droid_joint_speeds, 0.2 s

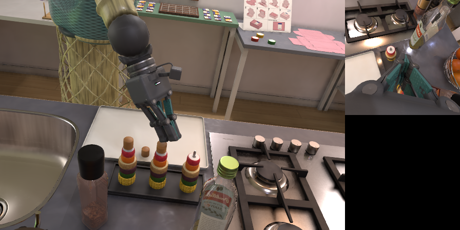R joints 125 4 8 74 17 -21 140, 1033 -142 183, 52 24 -82, 43 -90 0, 0. Torso joints 719. Base. Camera 1476 -419 592, -70 44 -56, 46 88 11

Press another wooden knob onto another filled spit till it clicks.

[-0.03, 0.00, 0.01, 0.00, 0.01, 0.03, -0.01, 1.00, 0.000, 0.000, 0.000, 0.00]
